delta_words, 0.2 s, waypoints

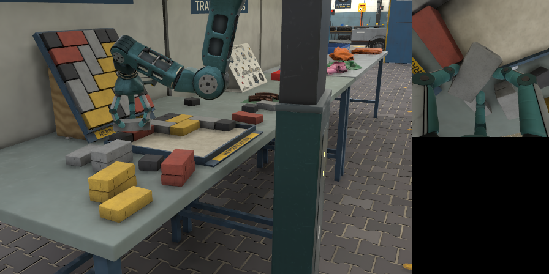R -243 324 1236, 0 100 -1, 13 0 -99, 63, tips 0 -52 152, 29 17 150, -29 17 150. Base. Camera 414, -1 29 96, 100 2 0

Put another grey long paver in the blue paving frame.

R right 19 up 2 away 15 cw 10 close 15t500534492i481482490m518483491 B500500500
